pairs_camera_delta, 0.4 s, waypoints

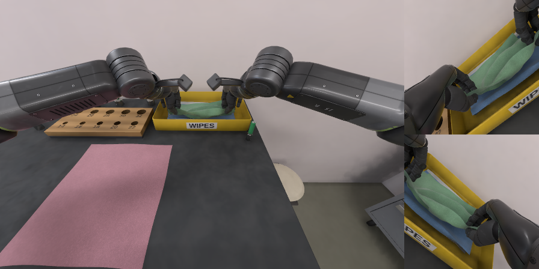R 88 -88 481, -5 59 81, -16 -80 57, 0, tips 16 41 123, 21 55 125, 4 56 124, -12 52 122, -28 54 109. L -95 -86 482, 6 59 81, -16 80 -57, 0, tips 16 -41 123, 21 -56 125, 4 -56 124, -12 -52 122, -27 -54 109. Base. Head 0 22. Camera 306, 0 -73 -68

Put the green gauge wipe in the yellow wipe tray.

R: position x=+0 y=-2 z=+4 rotation rx=-0.1 ry=+0.0 rz=+0.0 grip=+1 thumb thumb_x=+1 thumb_y=+5 thumb_z=-2 index index_x=-1 index_y=-4 index_z=-1 middle middle_x=+0 middle_y=-1 middle_z=+0 ring ring_x=+0 ring_y=+0 ring_z=+0 little little_x=+0 little_y=+1 little_z=+0 | L: position x=+0 y=+0 z=+1 rotation rx=+0.0 ry=-0.2 rz=-0.2 grip=-1 thumb thumb_x=+0 thumb_y=-6 thumb_z=-2 index index_x=-1 index_y=+3 index_z=-2 middle middle_x=+0 middle_y=+2 middle_z=-1 ring ring_x=+0 ring_y=-1 ring_z=+0 little little_x=+0 little_y=+0 little_z=+0 | base forward=+0 left=+0 turn_left=+0.0 | head pan=+0.0 tilt=+0.1
